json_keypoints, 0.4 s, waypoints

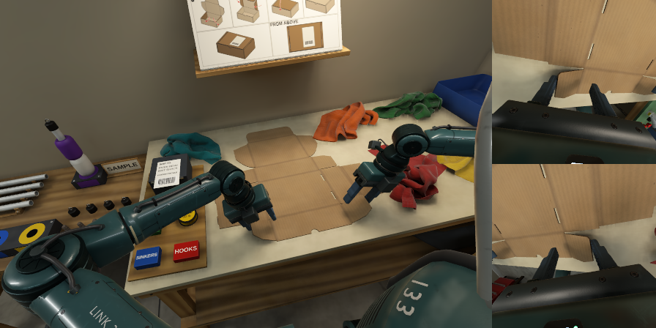R 418 -145 47, 0 32 -95, 0 -95 -32, 63. L 416 143 46, 1 -33 -94, 0 -94 33, 63. Base. Camera 83 212 600, 71 -9 -70, -20 -98 -7
{"right": {"points": [417.7, -183.9, 160.3, 417.9, -106.0, 60.0, 417.9, -184.1, 33.4]}, "left": {"points": [415.2, 182.7, 159.0, 416.4, 104.3, 59.2, 416.1, 182.2, 32.1]}, "base": [0.0, 0.0, 0.000]}

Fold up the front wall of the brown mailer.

{"right": {"points": [417.3, -164.0, 184.0, 416.8, -71.6, 97.2, 416.7, -143.9, 58.8]}, "left": {"points": [415.1, 163.6, 183.6, 415.9, 70.7, 97.4, 415.6, 142.7, 58.6]}, "base": [0.3, -0.5, 0.000]}
